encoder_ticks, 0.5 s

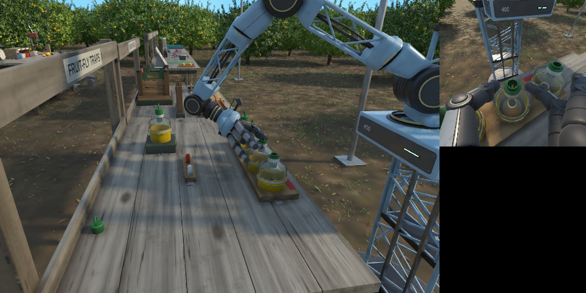R joints 15 56 -10 91 7 99 -93, 509 -171 134, -82 37 -44, 43 90 -4, 51, tips 0 -39 176, 30 118 163, 0 36 178, -30 119 162. Torso joints 544. Base. Camera 758 779 518, -10 -92 -39, -100 10 1
2218,2683,1929,3080,2129,3171,992,51,0,-39,176,30,118,163,0,36,178,-30,119,162,544,0,0,2048

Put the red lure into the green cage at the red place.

2212,2627,1916,3054,2154,3131,1008,34,0,-31,176,30,125,157,0,27,178,-30,124,157,544,0,0,2048
